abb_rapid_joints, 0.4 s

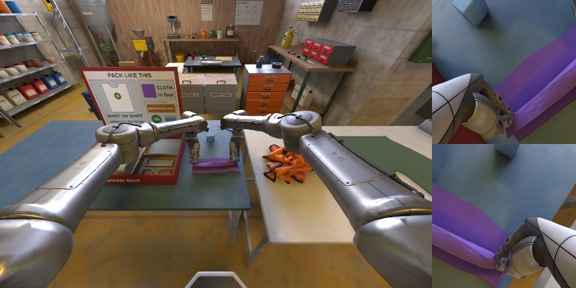R joints 81 22 -96 50 109 -77 40, 679 -99 42, -76 0 -65, 65 0 -76, 0, tips 18 45 135, 27 56 136, 5 55 135, -12 52 131. L joints 74 26 -80 59 93 -84 45, 665 113 42, -77 1 -64, -64 0 77, 0, tips 18 -46 132, 26 -52 135, 5 -51 135, -12 -51 131. Torso joints 705. Base. Head 0 42. Camera 142 0 650, 74 0 -67, 0 -100 0
T_ROB_R: MoveAbsJ [81.3,21.6,-96.0,49.8,109.1,-76.6,40.0], vmax, fine, tool0;
T_ROB_R: g_MoveTo 0.0;
T_ROB_R: Set_thumb [17.6,45.4,134.8];
T_ROB_R: Set_index [26.8,56.5,136.3];
T_ROB_R: Set_middle [5.5,55.0,134.8];
T_ROB_R: Set_ring [-11.5,51.6,131.4];
T_ROB_L: MoveAbsJ [73.7,26.2,-80.1,58.7,93.2,-84.0,45.0], vmax, fine, tool0;
T_ROB_L: g_MoveTo 0.0;
T_ROB_L: Set_thumb [18.0,-46.4,132.2];
T_ROB_L: Set_index [25.9,-51.7,135.0];
T_ROB_L: Set_middle [4.7,-51.0,135.3];
T_ROB_L: Set_ring [-11.5,-51.1,130.8];
Set_torso [705.2];
Set_base [0.0,0.0,0.0];
Set_head [-0.1,42.0];

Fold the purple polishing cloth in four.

T_ROB_R: MoveAbsJ [81.5,24.0,-96.7,55.3,108.6,-75.0,42.9], vmax, fine, tool0;
T_ROB_R: Set_thumb [22.5,85.0,112.9];
T_ROB_R: Set_index [18.8,32.5,124.2];
T_ROB_R: Set_middle [5.3,44.8,128.6];
T_ROB_R: Set_ring [-11.5,52.1,131.3];
T_ROB_L: MoveAbsJ [73.5,26.9,-80.1,60.5,93.0,-83.8,46.0], vmax, fine, tool0;
T_ROB_L: Set_thumb [22.0,-77.0,115.2];
T_ROB_L: Set_index [18.6,-29.8,123.9];
T_ROB_L: Set_middle [5.5,-39.4,128.5];
T_ROB_L: Set_ring [-11.5,-51.2,130.9];
Set_base [0.0,0.1,0.0];
